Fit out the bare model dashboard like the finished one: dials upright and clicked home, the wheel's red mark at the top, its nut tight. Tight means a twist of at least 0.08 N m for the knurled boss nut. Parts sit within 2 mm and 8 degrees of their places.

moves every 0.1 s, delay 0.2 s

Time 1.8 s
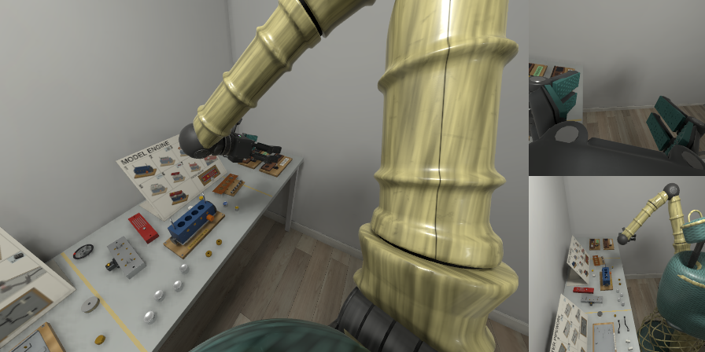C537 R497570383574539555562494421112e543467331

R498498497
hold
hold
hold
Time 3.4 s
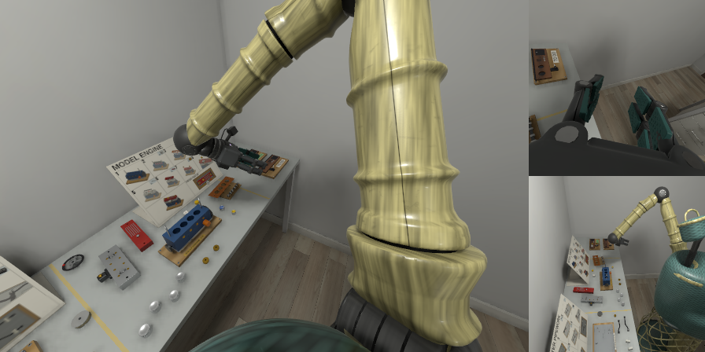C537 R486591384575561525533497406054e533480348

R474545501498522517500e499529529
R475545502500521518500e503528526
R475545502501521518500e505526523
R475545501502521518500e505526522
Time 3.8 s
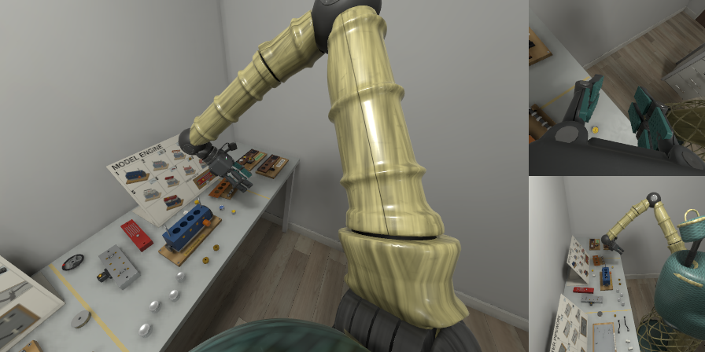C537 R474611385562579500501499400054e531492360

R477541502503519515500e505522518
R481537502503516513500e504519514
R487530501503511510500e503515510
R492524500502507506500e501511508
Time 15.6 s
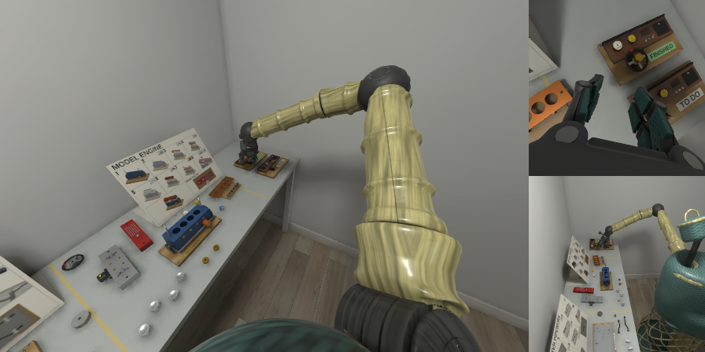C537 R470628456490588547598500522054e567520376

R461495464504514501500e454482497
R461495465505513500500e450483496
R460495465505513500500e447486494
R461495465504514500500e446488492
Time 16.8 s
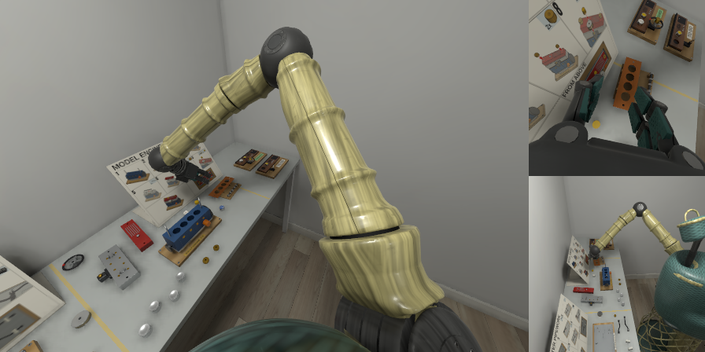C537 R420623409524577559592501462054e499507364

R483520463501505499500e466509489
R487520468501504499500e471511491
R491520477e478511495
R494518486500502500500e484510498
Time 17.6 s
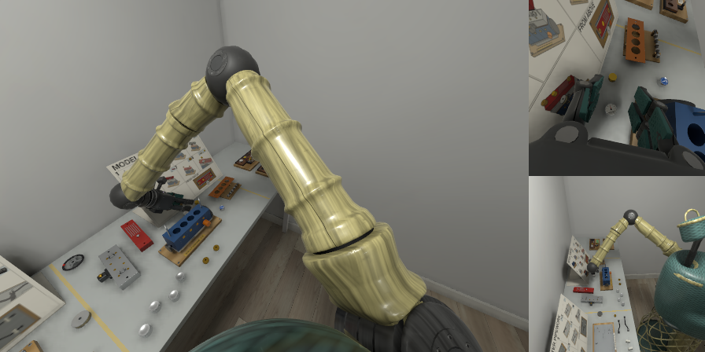C537 R408638387533574558587500451054e478516359

R500502500
hold
hold
hold
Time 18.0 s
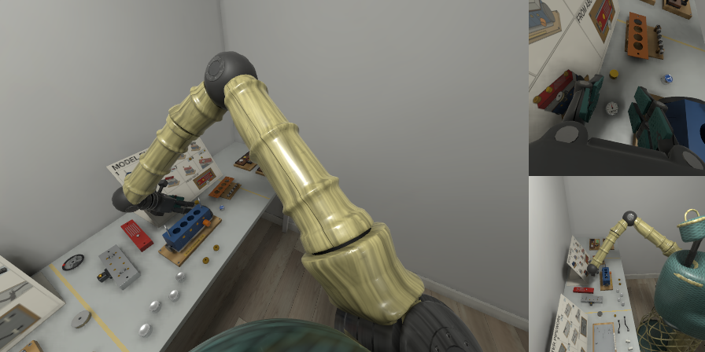C537 R408641387533574558587500451054e478517359

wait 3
R501500500
hold
hold
R500500500
hold
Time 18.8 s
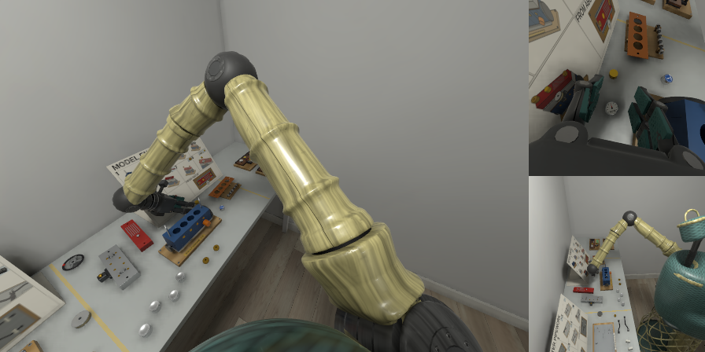C537 R408641387533574558587500451054e478516359

R500501500500500500483
R500507499
R500513499
R500512499
R499508499
Re500504502
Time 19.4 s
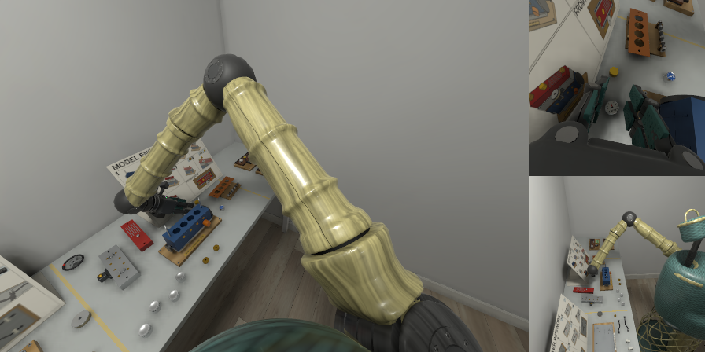C537 R408645387533574558587500451037e476519360

hold
hold
R501500500500500500463
hold
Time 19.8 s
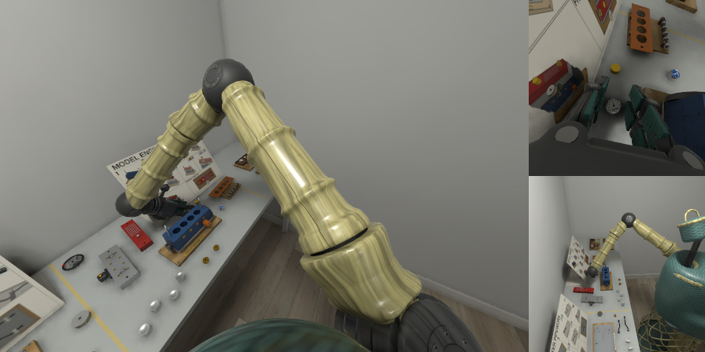C537 R408646386533574558587500451037e476520360

hold
hold
hold
hold
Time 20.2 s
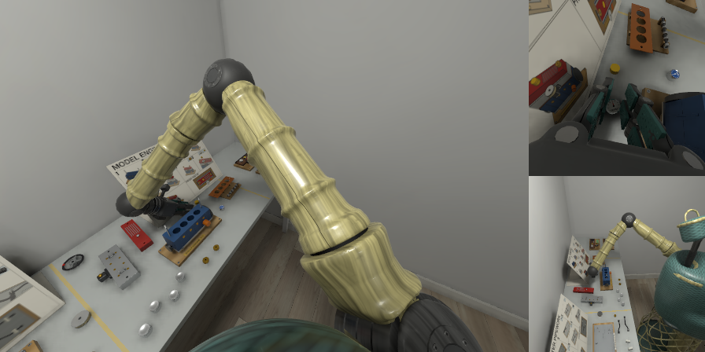C537 R408646386533574558587500451023e476520360

R500495500
R500490500
R500481501
R502475505500499500500e512486499
R506473516500498500500e520486503
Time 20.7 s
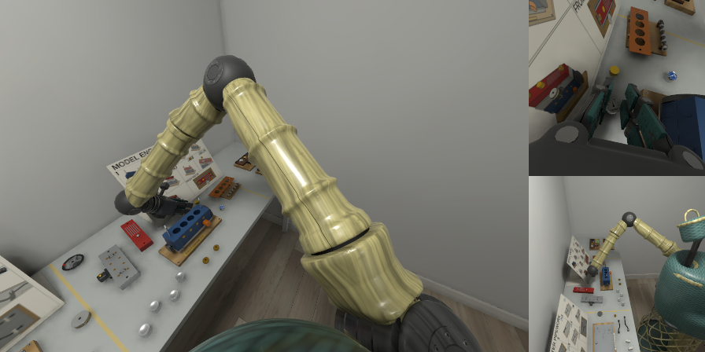C537 R408642387533574558587500451023e477516359

R511475528500497500500e525486506
R515477536500496500500e529488508
R519479541501495500500e533489509
R523483542500493500500e536491511
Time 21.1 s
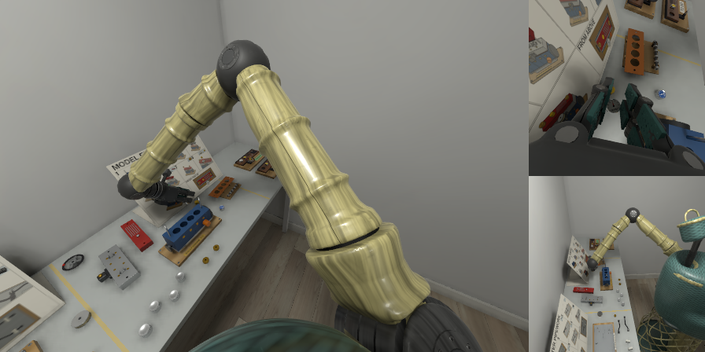C537 R413631398530574560589500455023e488511361

R527488541500491500500e540492512
R533494538501488500500e544493512
R537499535501487500500e548494511
R540501534500486500500e552496511
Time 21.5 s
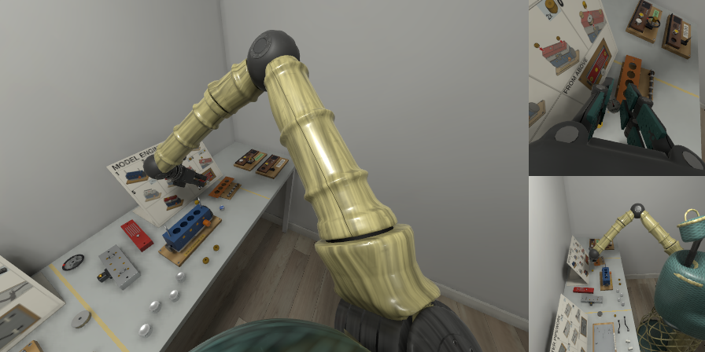C537 R425625415522574563595500467023e505507366

R540502533500485500500e555499510
R541503532500485500500e555501509
R541503533500485500500e556503507
R541503533500485500500e556505506
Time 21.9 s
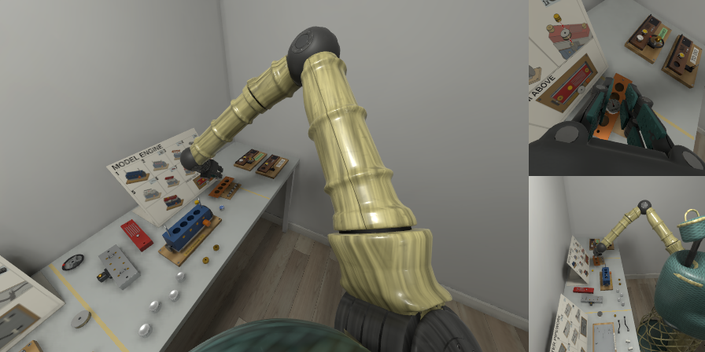C537 R443626430507574567599500489023e529506371

R541504532500486500500e556508504
R541503532500486500500e555510502
R541503532500485500500e554511499
R540503533500485500500e551510497
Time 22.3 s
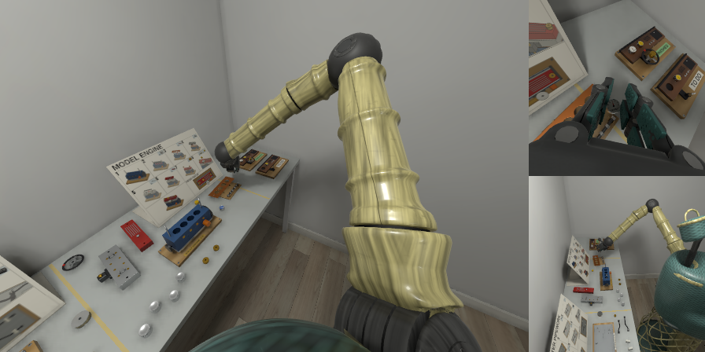C537 R461628445492574566599500512023e553510372

R540503532500485500500
R541503533500485500500
R540503531500486501500
R536504528500488500500e522504495
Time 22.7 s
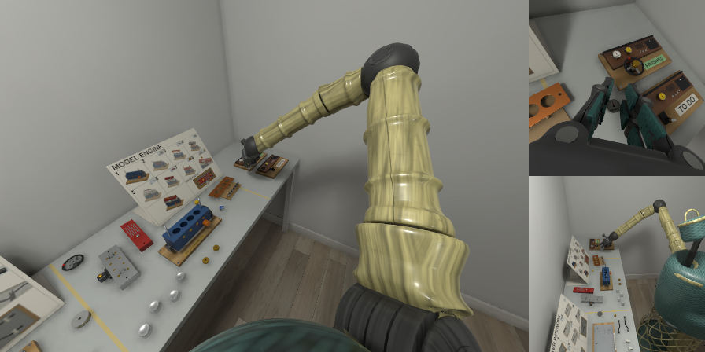C537 R479630459477575563594500535023e573514370

R530506524500489500500e509500497
R522509518500492500500
R513510511501495500500
R506512505
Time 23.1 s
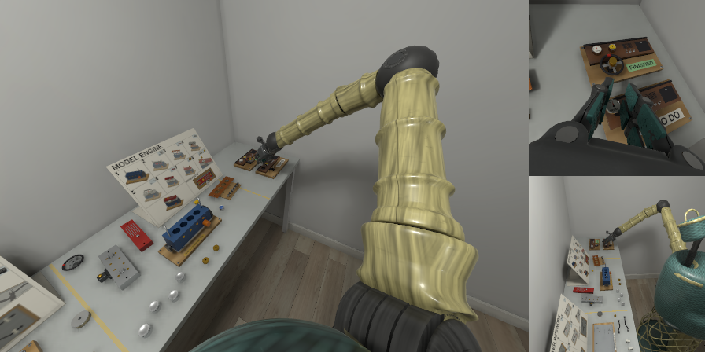C537 R493633470466574558587501550023e578514369

R503512501
R500509500
R498505499
R499502499
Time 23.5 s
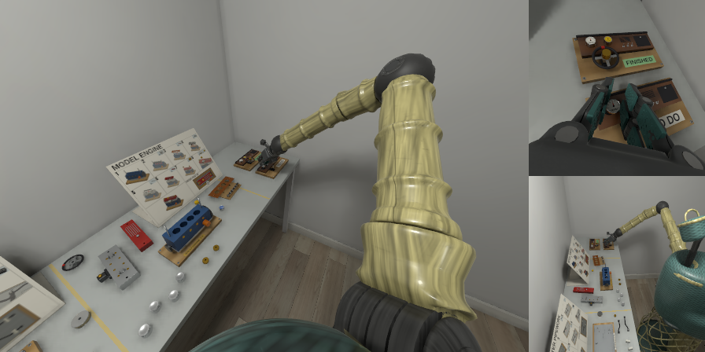C537 R495638471465574558586500551023e580519371

hold
hold
hold
hold
hold
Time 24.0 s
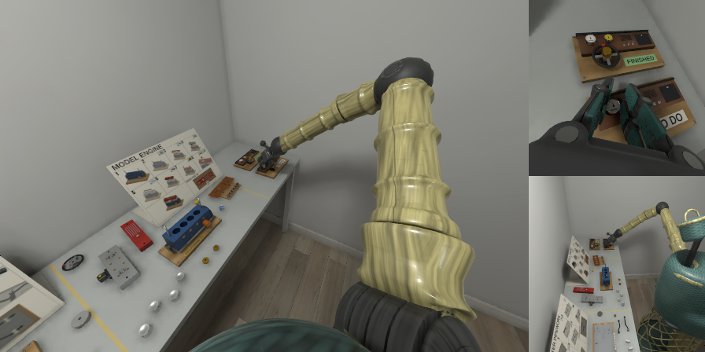C537 R495639471465574558586500551023e580520371

hold
R499501498500499499500
R498503496
R498505497499499500500
R500506499
R500505500
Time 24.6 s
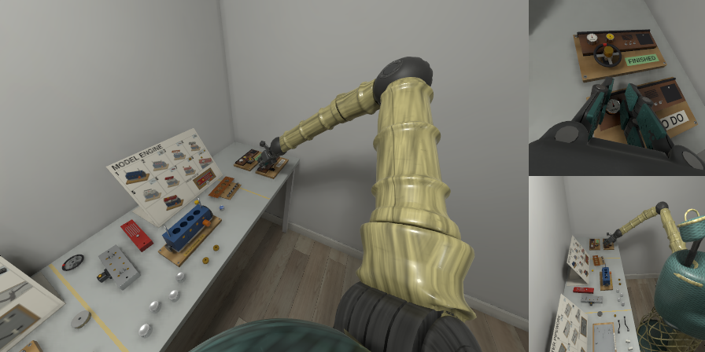C537 R495640470465574557585500552023e580520372

hold
R500501499
hold
R499501499500500500500
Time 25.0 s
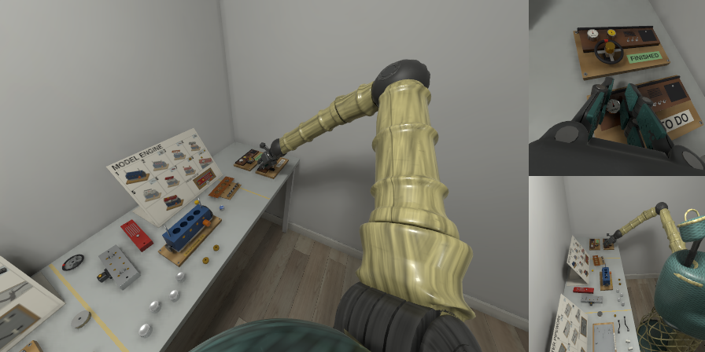C537 R495642470465574557585500553023e580521372

hold
hold
hold
R499503499
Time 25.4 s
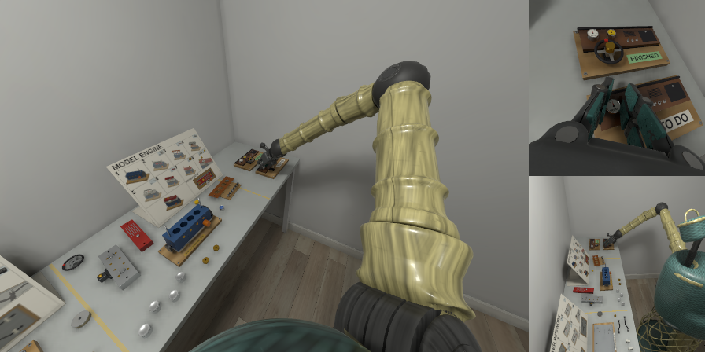C537 R495642470465574557585500553023e580521372

R500505500
R500507500
R500508500
R500509500
hold
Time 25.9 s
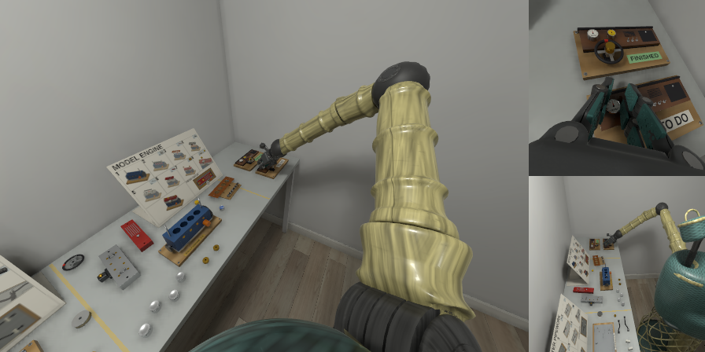C537 R495642471465574557585500553023e581522373

hold
R500506500
R500504500
R500501500
R499499500
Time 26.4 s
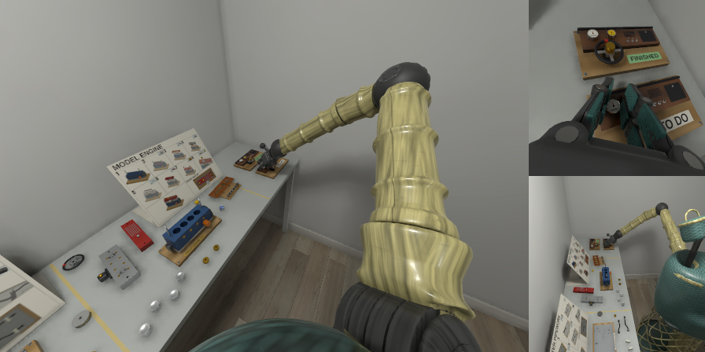C537 R495642470465574557585500553023e580522372

R499498500
hold
hold
R500498500500500500510
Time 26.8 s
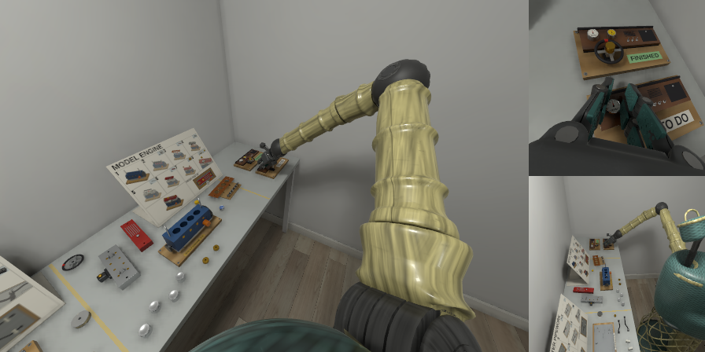C537 R495642470465575557585500553023e579520372

R500498500500500500509
hold
R500500499
hold
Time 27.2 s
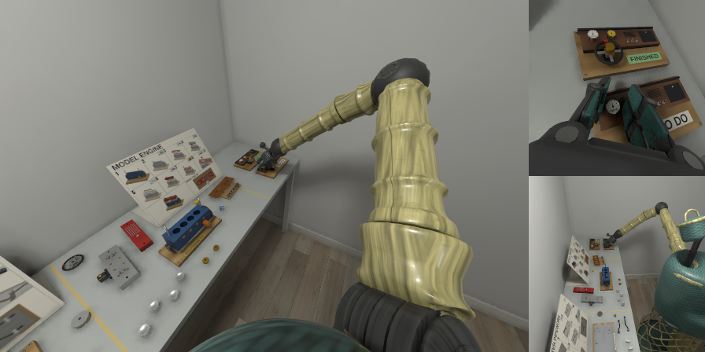C537 R495641470465574557585500553032e579520372

hold
hold
R499495499
R499489499e500493496
R498481497e497486493
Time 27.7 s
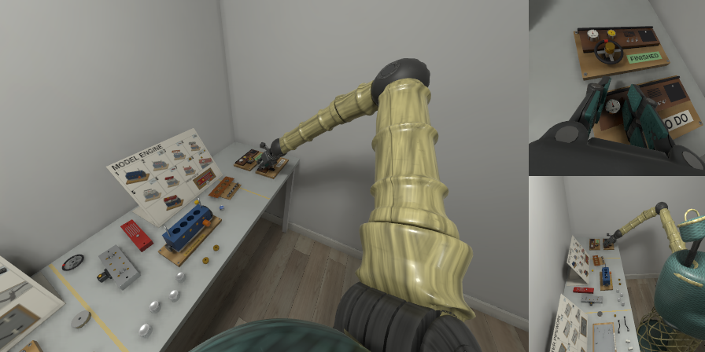C537 R495641470465575557585500553032e579519371

R494477494e492478490
R482476484501499500500e495482491
R470481473501498500540e501490494
R461483464501497501540e504497497
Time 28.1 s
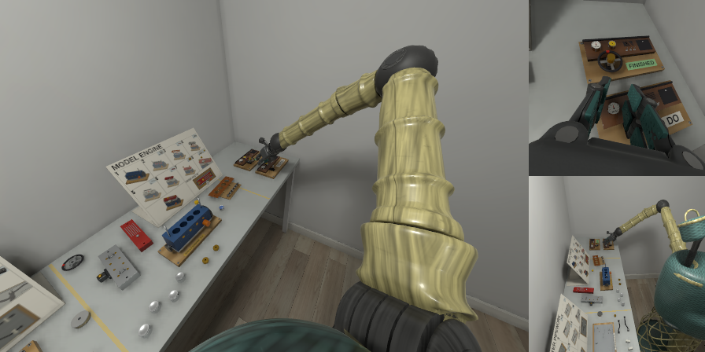C537 R491632467464574557585500553032e578512368

R455486459501496501540e502501500
R452487457501496501528e496500501
R451487456501496501500e490498502
R452487456501496501500e485496503
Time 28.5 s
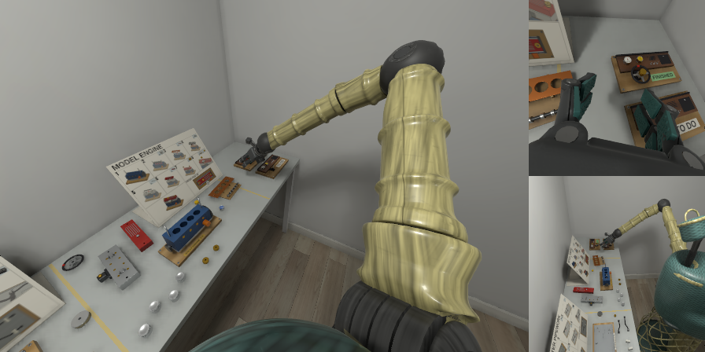C537 R472625450461573556582500557083e578512367

R452487457501496501500e481494503
R452487457501496501500e477493503
R452488457501496501500e474493502
R452488456501495501500e471492501
